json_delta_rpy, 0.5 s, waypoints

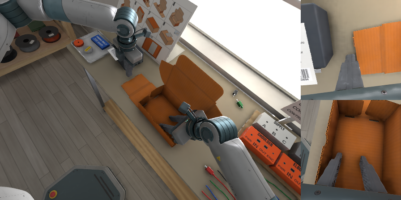R 618 -22 19, 2 50 -87, 100 -4 0, 44. L 645 264 35, 0 -1 -100, -4 -100 1, 0. Base. Camera 389 -88 601, 37 29 -88, 74 -67 9

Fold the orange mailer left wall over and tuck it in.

{"right": {"position": {"x": -1.2, "y": 0.0, "z": -11.1}, "rotation": {"roll": -0.6, "pitch": 0.3, "yaw": -0.1}}, "left": {"position": {"x": 2.8, "y": 0.1, "z": 0.0}, "rotation": {"roll": 0.0, "pitch": 0.1, "yaw": 0.0}}}
